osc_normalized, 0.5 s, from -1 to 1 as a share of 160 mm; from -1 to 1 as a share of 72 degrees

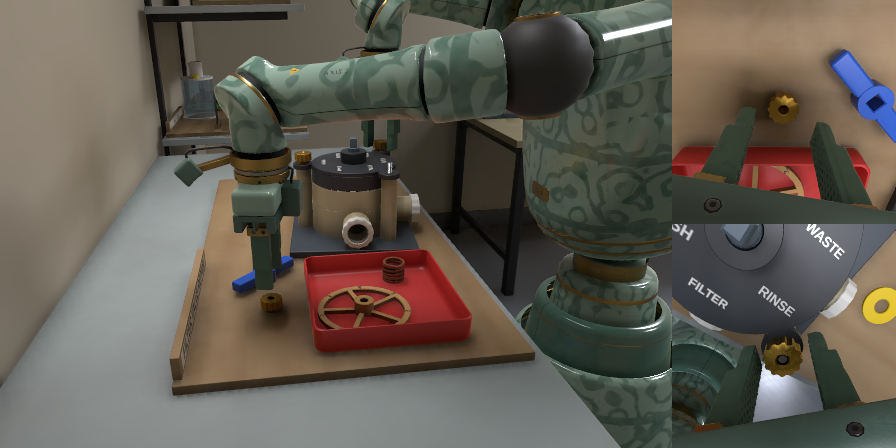R 435 -55 153, 0 -1 -100, 71 -70 0, 38. L 635 246 70, 0 -2 -100, -21 -98 2, 44. Base. Camera 621 858 372, -11 -92 -37, -99 12 -2

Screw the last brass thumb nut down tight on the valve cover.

[-0.002, 0.004, -0.002, -0.004, 0.006, 0.815, 0.32, 0.000, 0.000, 0.000, 0.000, 0.000, 0.000, 0.20, 0.000, 0.000, 0.000]
